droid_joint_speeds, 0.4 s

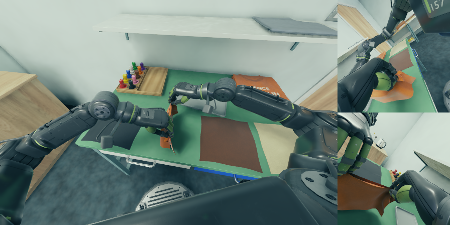R joints 55 63 -57 124 73 -35 7, 458 -116 127, 28 36 -89, 56 69 46, 0, tips 19 47 122, 20 60 126, 3 50 124, -13 48 122, -28 50 109. L joints 62 34 -63 124 93 -57 -19, 302 -50 127, -5 -33 -94, 16 93 -34, 0, tips 20 -50 121, 23 -63 125, 7 -52 126, -12 -51 122, -28 -53 109. Torso joints 336. Base. Head -12 50. Camera 97 -17 500, 63 -13 -77, -21 -98 0

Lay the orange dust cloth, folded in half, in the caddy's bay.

[0.00, 0.00, 0.00, 0.00, 0.00, 0.00, 0.00, 1.00, 0.000, 0.000, 0.000, 0.000, 0.000, 0.000, 0.000, 0.000, 0.000, 0.000, 0.000, 0.000, 0.000, 0.000, 0.000, -0.01, 0.00, 0.01, -0.01, 0.02, 0.01, -0.02, 1.00, 0.000, 0.000, 0.000, 0.000, 0.000, 0.000, 0.000, 0.000, 0.000, 0.000, 0.000, 0.000, 0.000, 0.000, 0.000, 0.000, 0.000, 0.000, 0.000, 0.00, 0.00]
